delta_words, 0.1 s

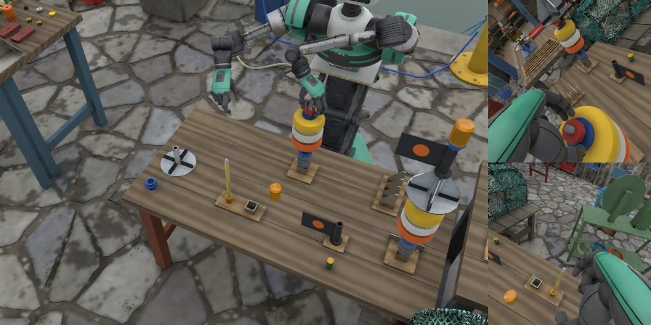R -57 1112 1234, 31 94 -12, -36 0 -93, 39, tips 15 10 115, 15 84 116, 6 43 74, -10 40 66, -22 40 59. L 225 1159 1261, 0 100 -2, -77 1 63, 47, tips 15 -16 125, 23 -77 125, 7 -78 125, -10 -40 66, -21 -39 60. Base. Camera 1523, -1 76 65, 100 2 0

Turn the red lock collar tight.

R near 1 open 1t500500500m500500500r500500500l500500499 L down 1 away 1 ccw 26 close 10t500495500i500504500m500505500r500500500l500500500 B500500500
